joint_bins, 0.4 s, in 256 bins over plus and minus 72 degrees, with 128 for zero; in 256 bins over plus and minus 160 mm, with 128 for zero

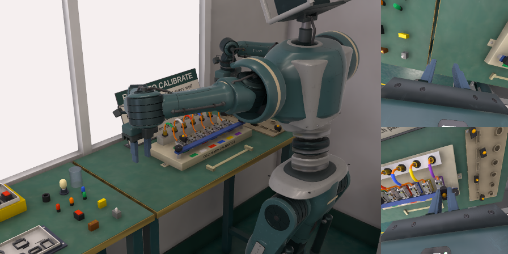R joints 72 40 -72 103 -102 99 -120, 455 -171 154, 0 -1 -100, 0 -100 1, 14. L joints 110 78 -123 119 -93 76 -139, 365 358 126, 0 0 -100, 2 -100 0, 40. Torso joints 481. Base. Camera -692 1211 849, 64 -65 -42, -71 -70 0

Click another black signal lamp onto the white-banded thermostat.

130 102 124 120 125 129 146 0 128 128 128 128 128 128 128 93 128 128 128 128
